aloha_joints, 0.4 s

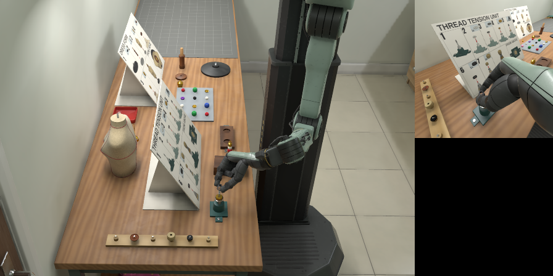R joints 23 -4 121 -54 -103 121, 362 -335 114, 33 -57 -76, -87 -50 0, 4, tips 20 39 148, 22 71 150, 8 54 76, -13 52 67. Torso joints 649. Base. Camera 1485 -431 1163, -79 3 -61, 3 100 2
[0.405, -0.067, 2.108, -0.951, -1.793, 2.112, 0.04, 0.020, 0.039, 0.148, 0.022, 0.071, 0.150, 0.008, 0.054, 0.076, -0.013, 0.052, 0.067, 0.649, 0.000, 0.000, 0.000]

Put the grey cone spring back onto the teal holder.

[0.405, -0.072, 2.093, -0.947, -1.782, 2.128, 0.00, 0.022, 0.048, 0.146, 0.023, 0.062, 0.147, 0.008, 0.053, 0.076, -0.013, 0.052, 0.067, 0.649, 0.000, 0.000, 0.000]
